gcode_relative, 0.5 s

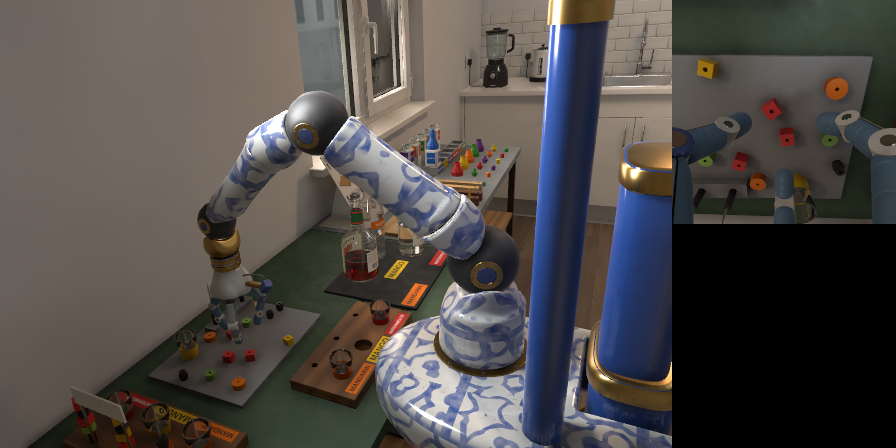R 555 62 110, 0 -1 -100, 45 89 -1, 61, tips 0 -39 147, 33 19 147, -33 20 146. Base. Camera -103 709 707, 48 -79 -39, -87 -48 -9

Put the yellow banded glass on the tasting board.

G91 G1 X108.7 Y20.9 Z5.6 A0.0 B0.0 C0.0 S61.6
